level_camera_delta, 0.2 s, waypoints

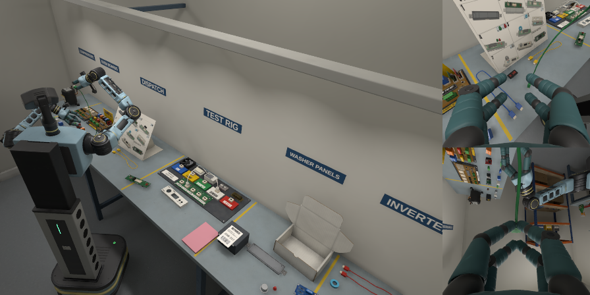R -881 723 1678, -80 50 32, -38 -1 -93, 0, tips 19 -8 132, 19 8 132, -19 5 131, -19 -4 131. L -957 1012 1722, 79 60 10, 12 1 -99, 29, tips 19 23 131, 19 -23 131, -19 -23 131, -19 23 131. Base. Camera 1219, 3 57 82, 100 -5 0

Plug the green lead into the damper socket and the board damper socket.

R500442499500500501500t500527483i500461471m500466474r500535473 L510532489499530501499t500499500i500500500m500500500r500500500 B500500500
